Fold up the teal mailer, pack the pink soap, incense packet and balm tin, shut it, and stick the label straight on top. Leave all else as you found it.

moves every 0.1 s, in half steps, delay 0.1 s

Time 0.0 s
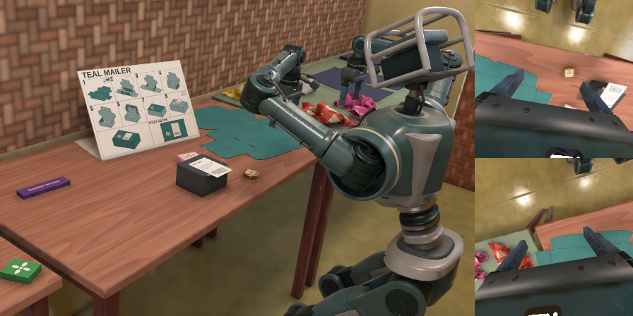C525 R623644688500600500438500422110e694595663 L554645620499600500438500421110e525603552

hold
R500494500 L500494500
R500480500e500482500 L500480500e500482500
R500464500e500464500 L500464500e500464500
R500454500e500454500 L500454500e500454500
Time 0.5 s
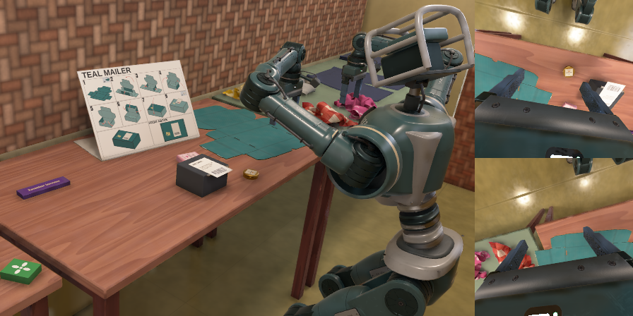C525 R623641688500600500438500422110e694593663 L554642620499600500438500421110e525602552

R500450500e500452498 L500450500e502452500
R500452500e500456498 L500452500e502456500
R500462500e500460500 L500462500e500462500
R500480500e502472504 L500480500e496472500
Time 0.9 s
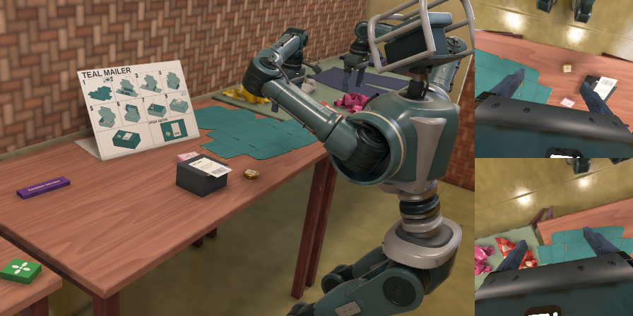C525 R623631688500600500438500422110e694583663 L554631620499600500438500421110e525592551

hold
hold
hold
hold
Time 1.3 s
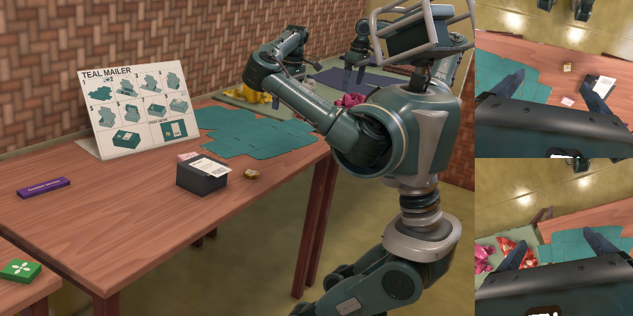C525 R623630688500600500438500422110e694580664 L554630620499600500438500421110e525588552

hold
L500500502
L498500506502500502500
L497502512508502502500
L493504520514504503500
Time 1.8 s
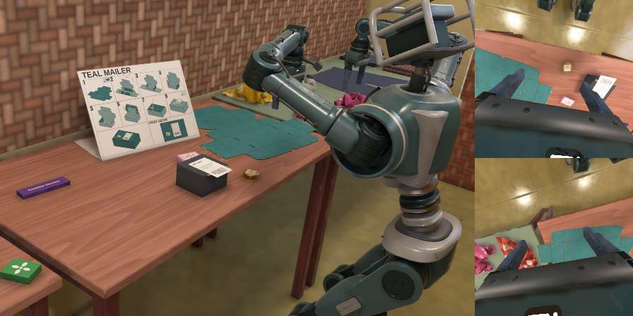C525 R623629688500600500438500422110e694580664 L553630620499600501438500421110e525588552

L489504531518506505500
L486502541522508507500
L484500549528510509500
L480498555533512513500
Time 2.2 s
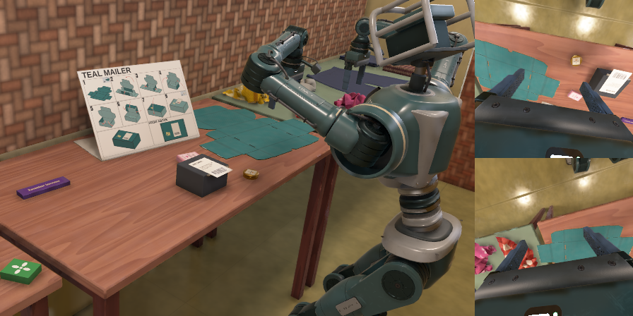C525 R623629688500600500438500422110e694580664 L551631627496599514435507425110e524590551

L479492563537514514500
L481484569541518516500
L483474573545522520500
L485466573549526524500
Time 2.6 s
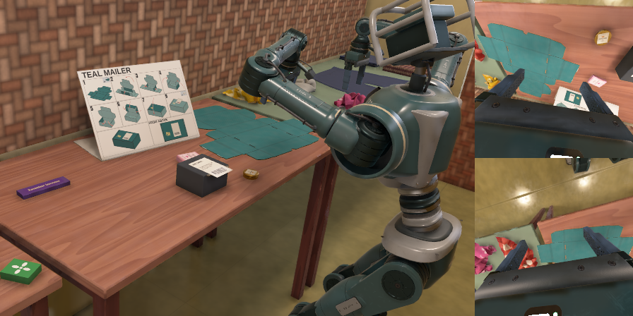C525 R623629688500600500438500422110e694580664 L547629640489591540426519436110e523592550

L489454575553530528500
L497442570553532532500
L507432564556536536500
L520424555558540539500
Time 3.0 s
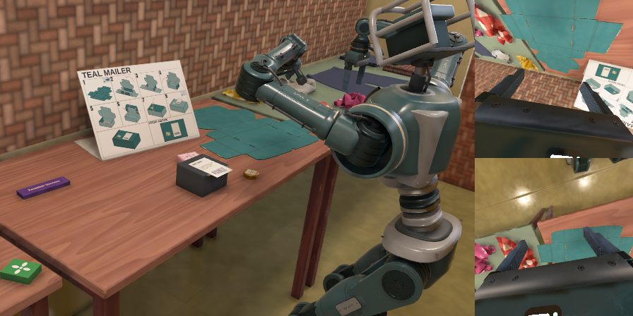C525 R623629688500600500438500422110e694580664 L545619656485567573410521462110e521595549

L532418543558544543500
L549414528558546549500
L567412511560550553500
L582422490559552557500e489522486
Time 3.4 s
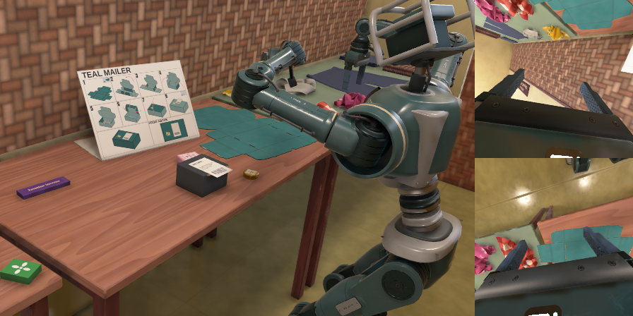C525 R623629688500600500438500422110e694580664 L551602665497526596400497498110e518600546

L595432470559554561500e489520484
L606450449557556566500e489524484
L611470431555556568500e491522486
L616496415555558572500
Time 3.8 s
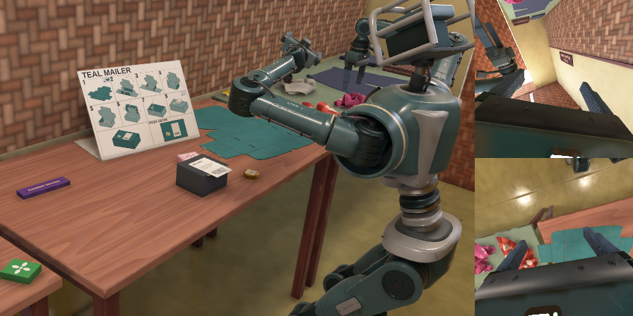C525 R623629688500600500438500422110e694580664 L571588660533492594417449524110e516604543

L610522403551558574500
L599548393549558576500e491522484
L583572390545556576500e491526484
L563596391541556576500e493528488
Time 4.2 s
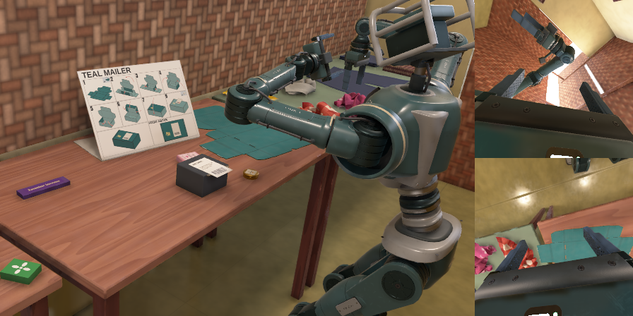C525 R623629688500600500438500422110e694580663 L595591640574491566470407521110e514608540

L541614394538554578500e493520484
L518624403533552577500e493518484
L494626412527548575500e495520488
L471626423523546575500e495518488
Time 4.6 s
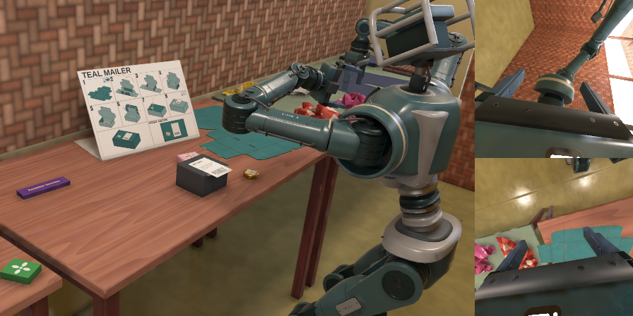C525 R623629688500600500438500422110e694580663 L604615617590526535530405493110e513613537

L451622434519542573500e495514488
Re498502500 L437614443515538571500e497514488
Re500500500 L426598451511534568500e498512490
Re500500500 L418584460509530566500e498512490
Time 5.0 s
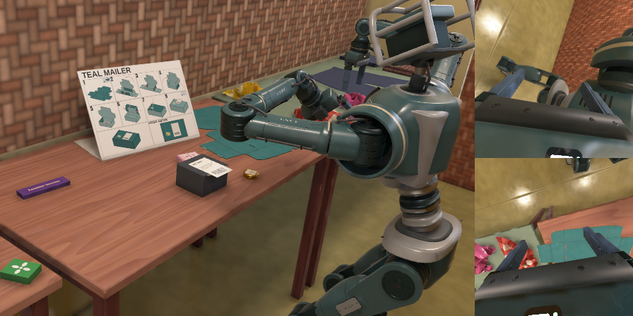C525 R623629688500600500438500422110e694580664 L595641603572567516568436464110e512617534

L414570468507526560500e500510492
L413556472505522556500e500512492
L417544478500516552500e498508492
L421532480500514548500e500506494
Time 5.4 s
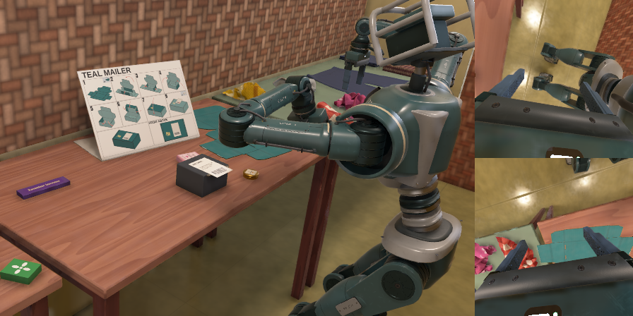C525 R623629688500600500438500422110e694580663 L577657595538592509580472447110e512620531

L429522483500512542500e500504494
L439516485498508536500e498508494
L447510488497506530500e500506498
L458504490499504524500e500504496
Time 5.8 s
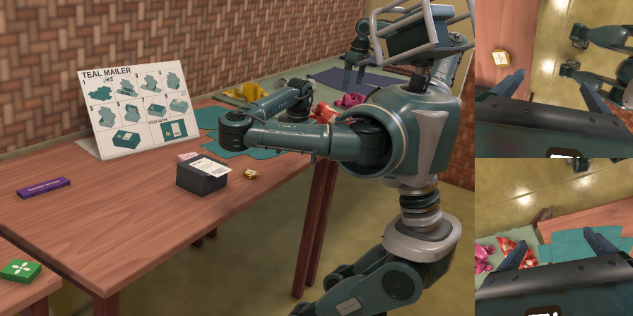C525 R623630688500600500438500422110e694580664 L562662591508599507580497440110e511622529

L468502491499502518500e500504496
L478500495499502512500e502502502
L490500498498502506500
hold
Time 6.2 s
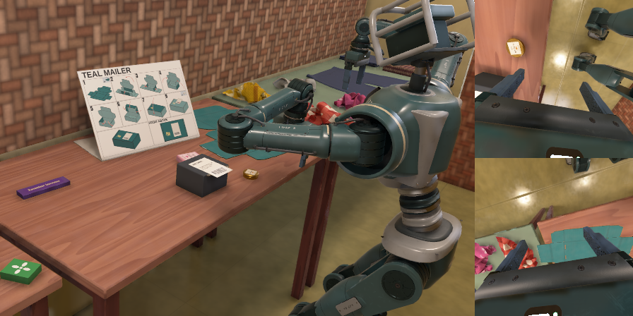C525 R623629688500600500438500422110e694580663 L554663589494600506578508438110e511623528

hold
L500500500
hold
R498504504502498504500
R494510510502496508500
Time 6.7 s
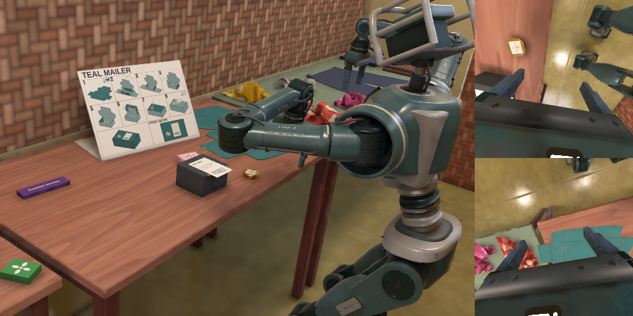C525 R623629688500600500438500422110e694580664 L554663589493600505578508438110e511623529

R493514514503494512500e512516501
R489516517505492516500e516518499
R485520519507490520500e520526501
R479524521509488524500e522534503
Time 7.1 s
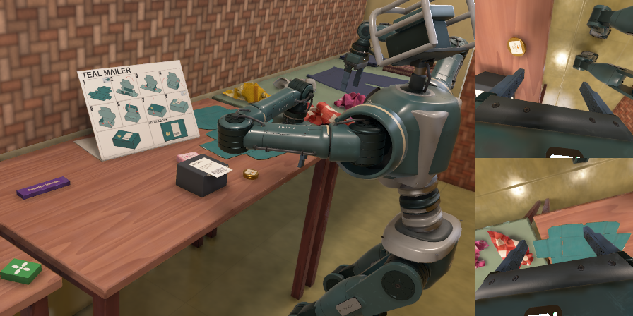C525 R621633691490599503442497418110e697583664 L554663589494600505578508438110e511623529

R471526523511486528500e522542505
R465526524513482529500e522550507
R457526522516480533500e520556507
R447524518518476537500e518562507
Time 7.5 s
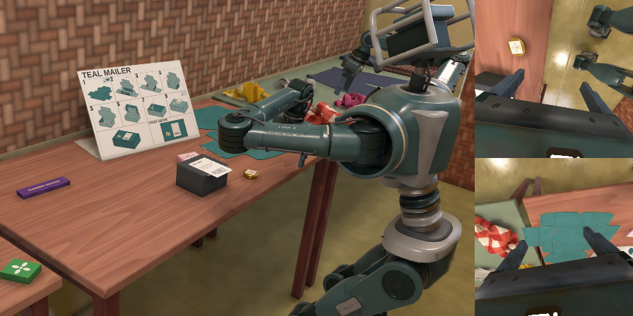C525 R615638696469595509453493412110e701592665 L554663589494600505578508438110e511623529

R434520511522472541500e512568509
R422512504526470543500
R410502492530468547500
R397490479534464551500
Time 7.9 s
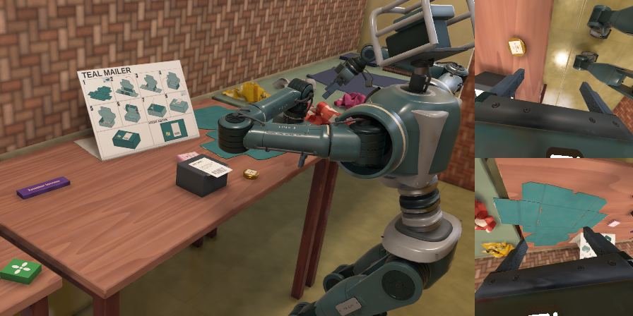C525 R600642698440579514475498403110e704606667 L554663589493600505578508438110e511623529

R390472467540460554500e479588517
R390454465553462556500e469568515
R399436471566466553500e465558516
R417430480574474547500e461544516
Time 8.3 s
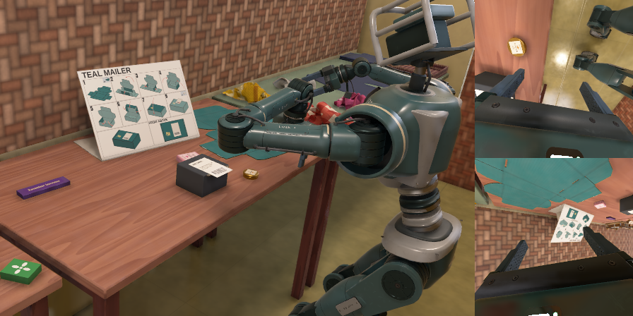C525 R577635691411544513499527404110e699625671 L554663589493600505578508438110e511623529

R436428491582480540500e465530514
R452430492584486536500e470524509
R459430482586488532500e468520509
R460432466588488532500e466516512
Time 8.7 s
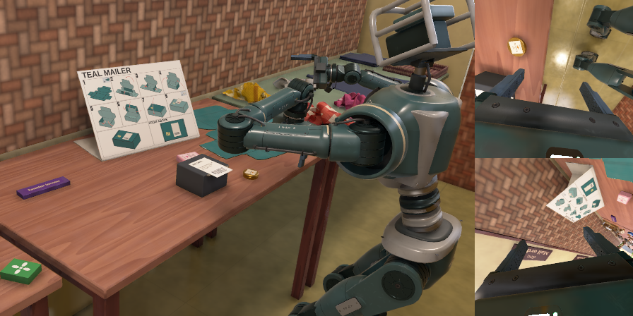C525 R563620687401507514496577436110e691633674 L554663589493600505578508438110e511623529

R464434450592486532500
R467438433594486534500
R473444423596486536500
R476456417598486536500
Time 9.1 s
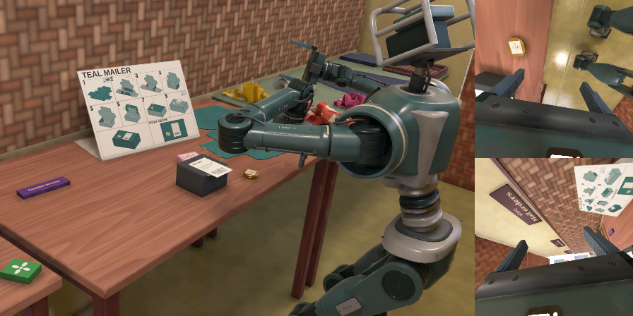C525 R555607675403478497478597498110e683636676 L554663589493600505578508438110e511623529

R480468415600486536500e456500512
R484484413600484536500e454504510
R486506411600484534500e454504508
R486524407600482532500e450504506
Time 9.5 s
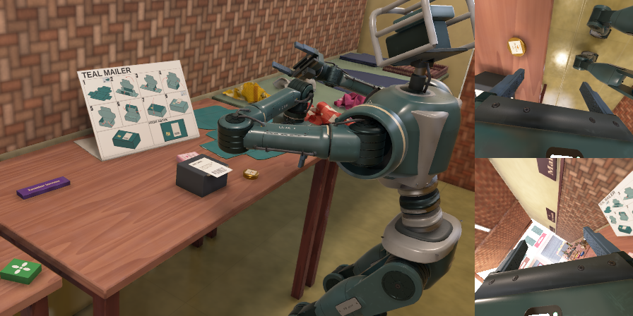C525 R551601656413467464451566557110e673638678 L554663589493600505578508438110e511623529

R490540400600476532500e446498506
R493560398597470530500
R500574400597464528500
R506586408597460526500
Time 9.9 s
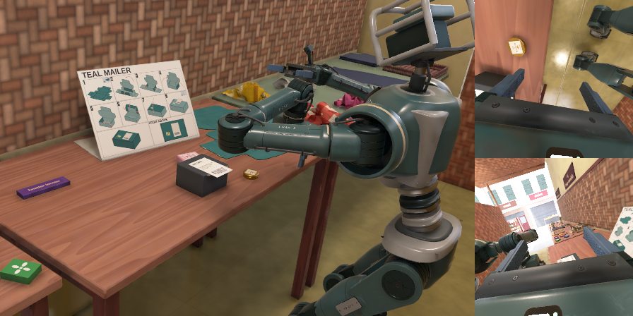C525 R550612635430488430429502570110e662637680 L554663589493600505578508438110e511623529

R509596424595458524500
R511600443589458520500e442484499
R510602465587456516500e442482497
R509596488583458512500e446476496
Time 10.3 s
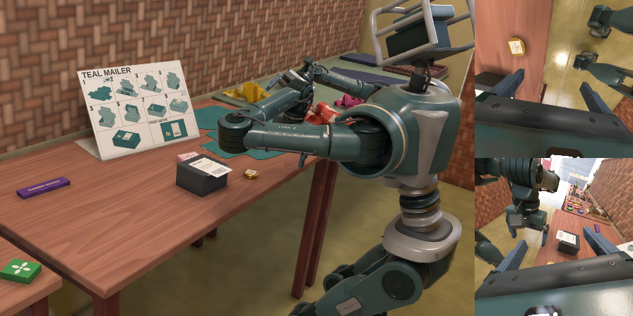C525 R552632620455532417416452527110e649634680 L554663589493600505578508438110e511623529

R508590508580460508500e452472496
R507578524576464505500e454472494
R506566536572466503500e456474492
R504554544566468501500e462476492
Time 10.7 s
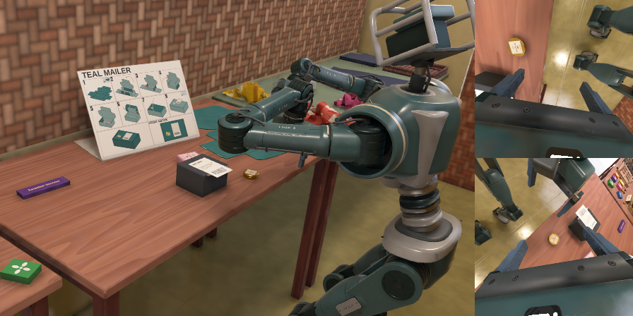C525 R554650623475574438420448471110e638629679 L554663589493600505578508438110e511623529

R502540550562472497500e464470492
R500528552556476495500e468474491
R498518550550480496500e472478491
R498510546544484496500e476482491
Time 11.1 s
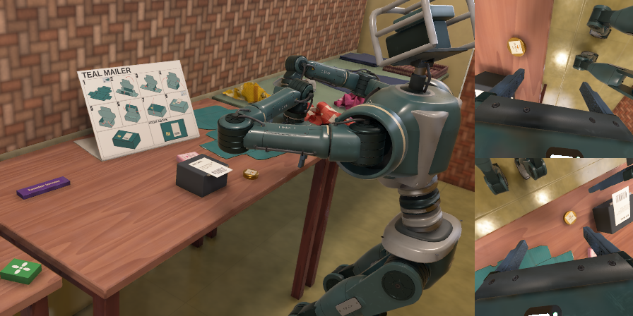C525 R554658634486595471429470436110e631623677 L554663589494600505578508438110e511623529

R500504544540486494500e480478493
R500500538534488494500e482484493
R499498530526492495500
R499494524520494497500
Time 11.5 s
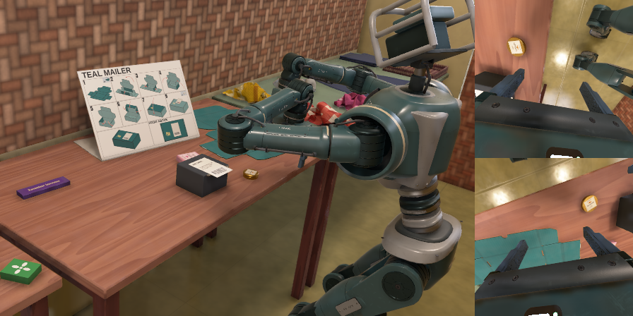C525 R554659643492600496436492424110e626619675 L554663589494600505578508438110e511623529

R499496516514494497500
R498498510508498500500
R500500504504500500500
hold
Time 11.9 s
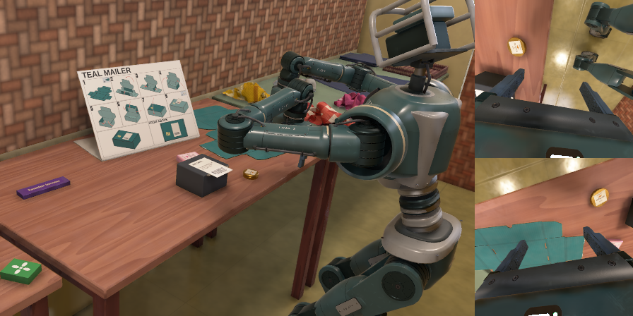C525 R554658646493600505438500422110e624617675 L554663589494600505578508438110e511623529

hold
hold
B502498499
B505493498
B509487496
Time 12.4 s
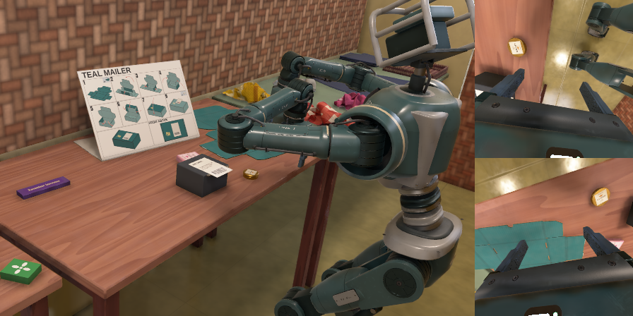C525 R554658647493600506438500422110e624617675 L554663590494600505578508438110e511623529

B514482494
B517477492
B520473491
B523469490
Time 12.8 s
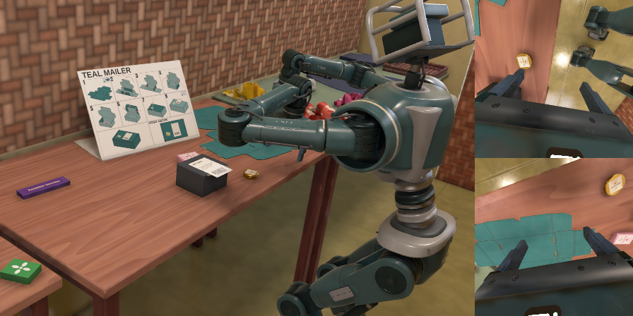C525 R556658659493600506436500423110e627617684 L555663602494600505577508436110e511623540

B525466489
B526465489
B527464488
B527463488
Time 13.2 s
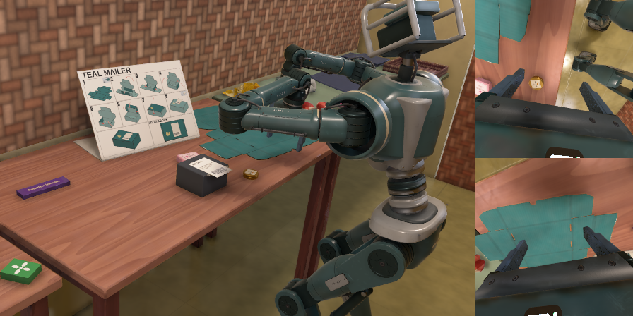C525 R561658680493600506434500425110e632617702 L557663623494600505575508434110e512623562

B527463488
B526465488
B524467489
B522470490
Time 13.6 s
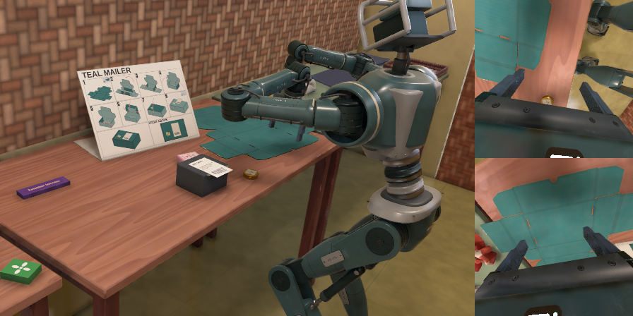C525 R566658701494600506431500428110e638617721 L561663645494600506572508431110e513623585

B520473491
B516478493
B512484495
B509489496
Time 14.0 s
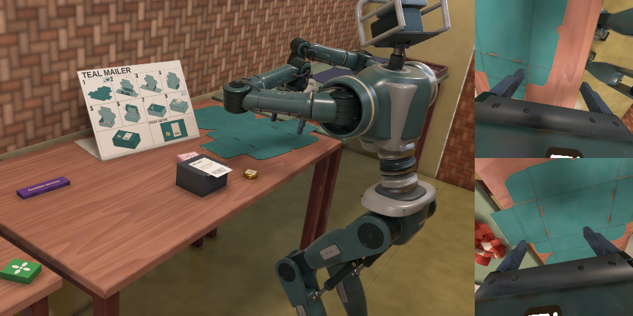C525 R570658717494600506429500429110e643617735 L563663660494600506570508430110e514623603

B505494498
hold
hold
hold
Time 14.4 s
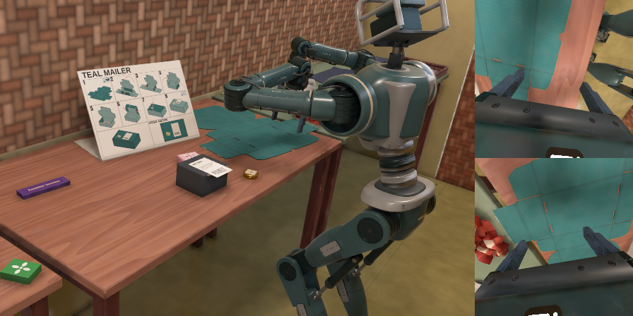C525 R571658719494600506429500430110e644617739 L564663663494600506570508429110e515623608

hold
hold
hold
R474512501498500498490 L508508502498500498460
R446528502496500496500 L516518503498500498460e502496510
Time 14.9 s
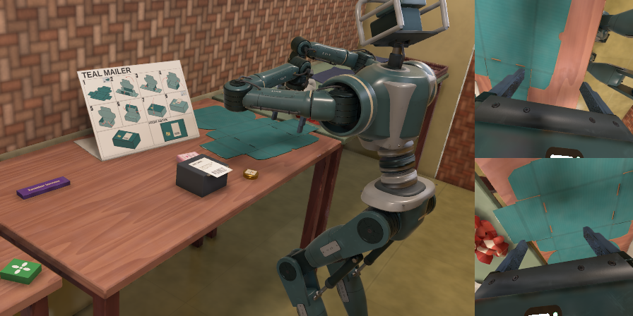C525 R571658719494600506429500430110e644617739 L564663663494600506570508429110e515623608

R424550503494500494500 L520526503498500496460e505488514
R414566504494500494500 L524532505496500496460e503498514
R418584504494500494500 L526540507496500496460
R430592503 L526546507496500496460
